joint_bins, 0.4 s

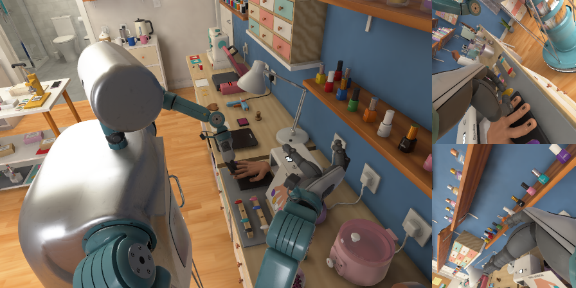R joints 33 16 -13 131 48 -56 96, 471 -46 482, 10 98 14, 99 -9 -9, 96, tips 15 -12 123, 21 106 124, 4 106 125. L joints 11 81 -33 108 -68 46 87, 361 351 99, 25 0 -97, 0 100 0, 3, tips 18 -33 106, 19 -58 108, 6 -45 64. Torso joints 347. Base. Camera 203 -489 863, 9 80 -59, 98 -18 -9

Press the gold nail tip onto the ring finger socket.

128 128 128 128 128 128 128 255 128 128 128 128 128 128 128 128 128 170 93 121 60 121 210 127 1 128 128 128 128 128 128 128 128 128 128 128 128 128
